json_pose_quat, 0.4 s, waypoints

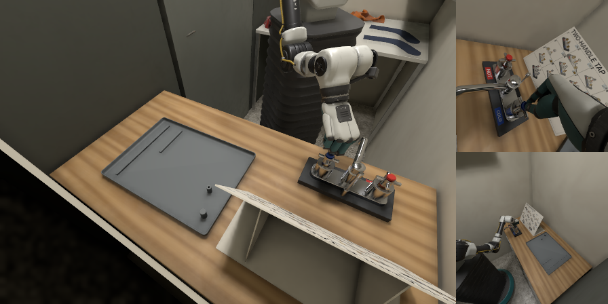R 592 -239 144, 0 0 -100, 100 -3 0, 0, tips 15 39 125, 17 50 125, 7 44 73, -10 40 65, -21 39 59. Base. Camera 893 -592 589, -64 12 -76, 23 97 -4
{"arm": {"position": [0.592, -0.239, 0.144], "rotation": [0.001, -0.718, -0.696, 0.001], "gripper": 0.000, "thumb": [0.015, 0.039, 0.125], "index": [0.017, 0.050, 0.125], "middle": [0.007, 0.044, 0.073], "ring": [-0.010, 0.040, 0.065], "little": [-0.021, 0.039, 0.059]}, "base": [0.000, 0.000, 0.000]}

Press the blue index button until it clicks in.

{"arm": {"position": [0.592, -0.239, 0.141], "rotation": [-0.001, -0.713, -0.701, -0.001], "thumb": [0.015, 0.046, 0.123], "index": [0.017, 0.046, 0.124], "middle": [0.007, 0.044, 0.070], "ring": [-0.010, 0.041, 0.063], "little": [-0.021, 0.039, 0.057]}, "base": [0.000, 0.000, 0.001]}
